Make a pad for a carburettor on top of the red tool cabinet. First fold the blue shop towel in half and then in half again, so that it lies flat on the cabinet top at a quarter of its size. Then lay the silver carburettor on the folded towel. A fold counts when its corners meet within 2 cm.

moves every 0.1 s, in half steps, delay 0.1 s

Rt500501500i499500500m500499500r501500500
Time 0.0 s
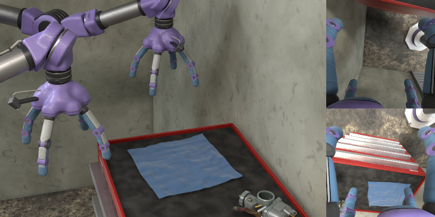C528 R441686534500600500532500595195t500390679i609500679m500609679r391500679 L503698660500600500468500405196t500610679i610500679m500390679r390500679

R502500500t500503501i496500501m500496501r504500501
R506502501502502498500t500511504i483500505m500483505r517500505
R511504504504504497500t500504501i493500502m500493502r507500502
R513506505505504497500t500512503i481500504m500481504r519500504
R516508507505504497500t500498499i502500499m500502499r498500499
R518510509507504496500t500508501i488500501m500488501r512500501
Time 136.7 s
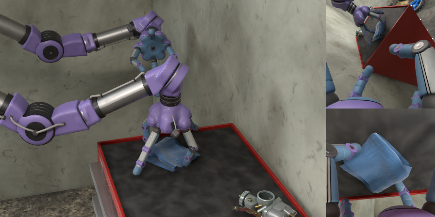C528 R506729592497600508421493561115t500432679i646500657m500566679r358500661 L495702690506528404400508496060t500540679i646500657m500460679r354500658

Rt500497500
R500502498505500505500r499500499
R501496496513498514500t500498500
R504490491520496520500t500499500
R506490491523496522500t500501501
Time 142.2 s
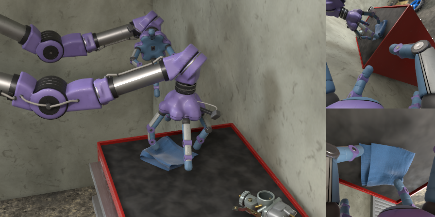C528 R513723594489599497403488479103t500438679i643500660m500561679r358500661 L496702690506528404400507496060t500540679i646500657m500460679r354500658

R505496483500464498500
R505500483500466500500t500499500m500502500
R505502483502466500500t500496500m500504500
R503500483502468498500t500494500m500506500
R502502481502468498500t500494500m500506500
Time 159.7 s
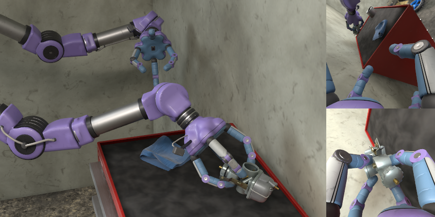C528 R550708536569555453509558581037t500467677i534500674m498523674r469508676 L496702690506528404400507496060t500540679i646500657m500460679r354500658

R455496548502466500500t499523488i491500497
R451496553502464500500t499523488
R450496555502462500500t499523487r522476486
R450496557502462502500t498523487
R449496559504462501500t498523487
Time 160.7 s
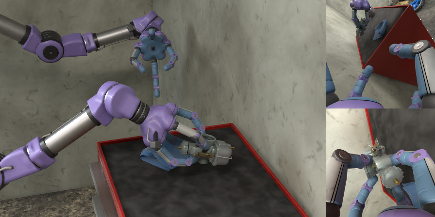C528 R525707567582557507457554572037t500467677i534500675m499523675r469508676 L496702690506528404400507496060t500540679i646500657m500460679r354500658

R449496561504464499500t498523487
R449496559504466501500t498523487
R450498557504468501500t498523487i493499497
R454500554502472500500t498523488
R457504551502476500500t498523488m505493497
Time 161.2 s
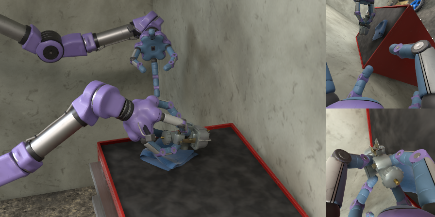C528 R512707583577556531438553557037t500467676i534500675m500524675r469508676 L496702690506528404400507496060t500540679i646500657m500460679r354500658

R461510549502478502500t498523488
R469522537t498523488
R478536525502494500500t498523488
R489542515t498523488
R497538505t498523488
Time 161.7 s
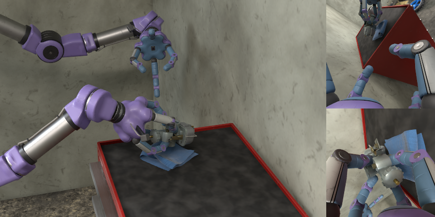C528 R504713594572556541431553550037t500467676i534500675m499524675r469508676 L496702690506528404400507496060t500540679i646500657m500460679r354500658

R500522500502500500500t498523488
Rt498523488
Rt498523488m504493497
Rt498523488i494499498
Rt498523488
R497500496504502497500t498523488r523477486
R496504489507506496500t498523488
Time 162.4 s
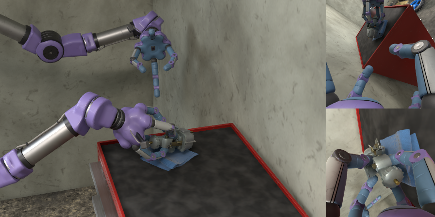C528 R504717594572556541431552550037t500467676i534500675m499524675r469508676 L496702690506528404400507496060t500540679i646500657m500460679r354500658

R493510485507506496500t498523488
R494512489505504497500t498523488i494498498
R497514495504502497500t500522491i481500491m501479487r524492487
R498512498
R498512498
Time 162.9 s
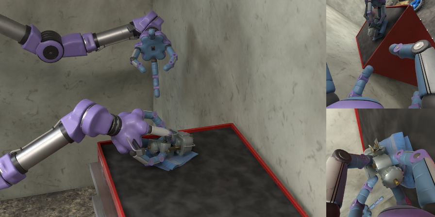C528 R503719591575553541434551555037t500467677i533499675m499523674r470508676 L496702690506528404400507496060t500540679i646500657m500460679r354500658

R500512498t500523490i481501491m501479488r524491487
R500512500
hold
Rt500524488m503478487r524490487
hold
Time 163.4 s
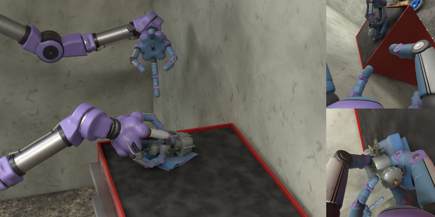C528 R503721591576551541435551556036t500467678i532500674m497522674r471510675 L496702690506528404400508496060t500540679i646500657m500460679r354500658

hold
R500508500499500504500t500520490i485500492m503482490r521495489
R500506500t500506496i497500498m503499498r505496497
R500504500t500489500i512500503m503520503r486496502
R500502500t500483501i518500504m503527505r478495504
Rt500482502i519501505m502528505r476494505
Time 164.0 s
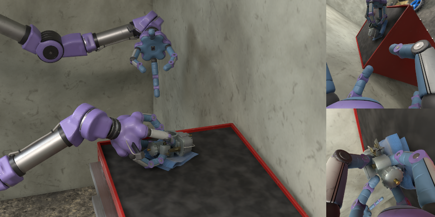C528 R502721591575552541435551556041t500465677i533500675m498526674r471511674 L496702690506528404400507496060t500540679i646500657m500460679r354500658

R500498500t500490501i515501502m500514502r483490503
Rt500498501i510500502r495493501
Rt500501500i507500501r501496500
Rm500502501
Ri504501501
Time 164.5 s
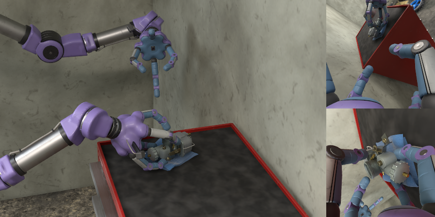C528 R503721591575552541434551556080t500450679i552499679m500550678r449500679 L496702690506528404400507496060t500540679i646500657m500460679r354500658

hold
R499502496
R498502488i503501500
R495500483
R494496481i502501500
R493488483m500499500
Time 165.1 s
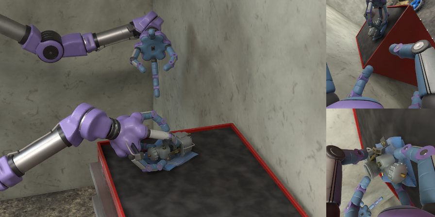C528 R502721589575552541434551556081t500450679i553500679m500551679r450500679 L496702690506528404400507496060t500540679i646500657m500460679r354500658

R493484483t500498500m500501500r499500500
R489476484498500502500t500486500i511500500m500513500r487500500
R482470483497500505500t500486500m500514500r485500500
R476458482495500507500t500489500r488500500
R472448481494500509500
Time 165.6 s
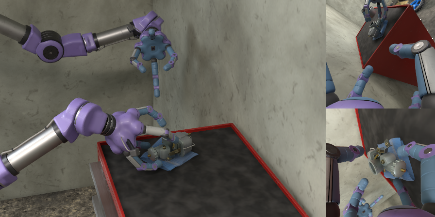C528 R498715585574555540433550555104t500438679i562501679m500562679r439500679 L496702690506528404400507496060t500540679i646500657m500460679r354500658

R472440483494500511500
R475436487493500514500
R478436490493500516500
R481436496493498514500
R484440499493498514500
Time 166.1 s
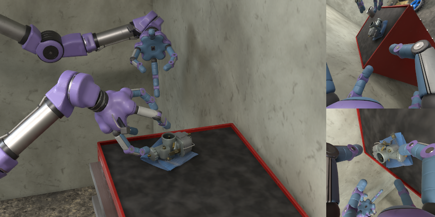C528 R491699581567565536428545553109t500435679i564501679m500564679r436500679 L496702690506528404400507496060t500540679i646500657m500460679r354500658

R488444500492500512500
R490452502494500509500
R493458504496500509500
R496472503
R500486502
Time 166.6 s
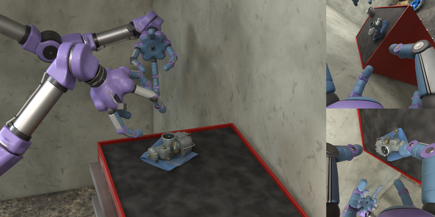C528 R488686581561572533424541550109t500435679i564501679m500564679r436500679 L496702690506528404400507496060t500540679i646500657m500460679r354500658

hold
R500500500
hold
hold
hold
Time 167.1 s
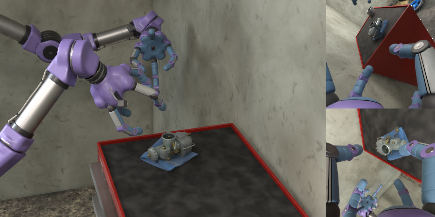C528 R488686581561572533424541550109t500435679i564501679m500564679r436500679 L496702690506528404400507496060t500540679i646500657m500460679r354500658

hold
hold
hold
hold
hold
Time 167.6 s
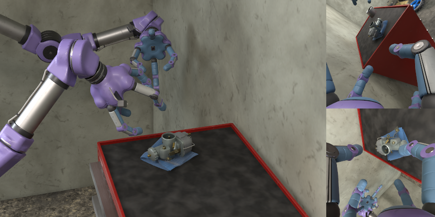C528 R488686581561572533424541550109t500435679i564501679m500564679r436500679 L496702690506528404400507496060t500540679i646500657m500460679r354500658

done
